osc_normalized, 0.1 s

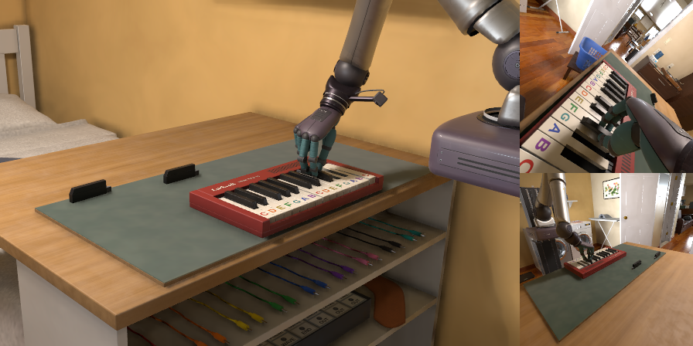R 465 57 57, 4 5 -100, -2 100 5, 7, tips 15 36 124, 24 57 125, 6 57 125, -10 43 56, -22 42 51. Base. Camera -355 1107 496, 65 -69 -32, -72 -69 3

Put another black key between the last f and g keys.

[0.000, 0.000, 0.000, 0.000, 0.000, 0.000, 0.82, 0.000, -0.020, 0.003, 0.000, 0.016, 0.004, 0.000, 0.016, 0.003, 0.000, 0.000, 0.000, 0.000, 0.000, 0.000, 0.000, 0.000, 0.000]
